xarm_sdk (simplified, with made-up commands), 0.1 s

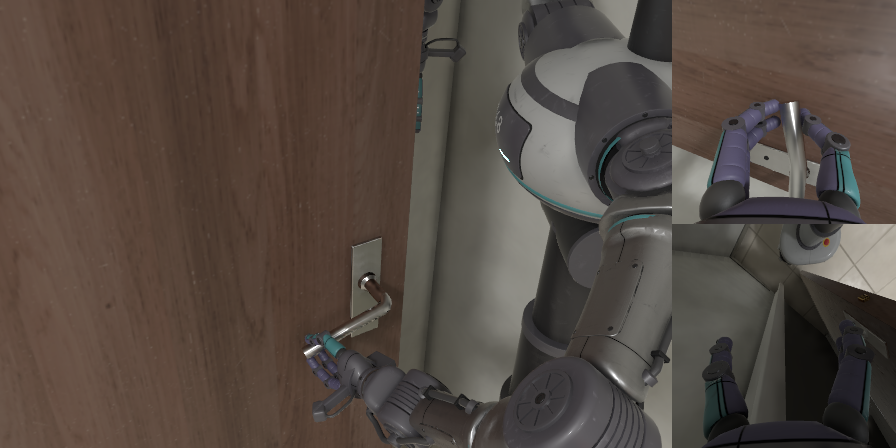R 209 -192 1153, 0 0 -100, 0 100 0, 83, tips 0 -50 96, 8 49 97, -8 49 97. L 333 107 987, 60 -75 -28, 23 -18 96, 13, tips 0 16 98, 8 -9 97, -8 -7 96. Camera 316 719 1609, -1 -81 -58, -100 1 0
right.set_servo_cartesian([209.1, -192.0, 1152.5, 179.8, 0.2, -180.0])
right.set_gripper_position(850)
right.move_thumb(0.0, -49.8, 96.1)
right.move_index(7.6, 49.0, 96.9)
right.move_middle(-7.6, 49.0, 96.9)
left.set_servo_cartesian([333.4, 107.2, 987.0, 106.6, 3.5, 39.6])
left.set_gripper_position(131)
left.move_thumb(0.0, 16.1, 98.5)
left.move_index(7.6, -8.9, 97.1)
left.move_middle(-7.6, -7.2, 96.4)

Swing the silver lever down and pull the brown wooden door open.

right.set_servo_cartesian([208.6, -190.7, 1152.8, 179.9, 0.2, -180.0])
left.set_servo_cartesian([331.4, 111.5, 988.6, 106.1, 2.3, 39.6])
left.set_gripper_position(0)
left.move_thumb(0.0, 0.5, 93.0)
left.move_index(7.6, -7.4, 96.6)
left.move_middle(-7.6, -7.4, 96.6)
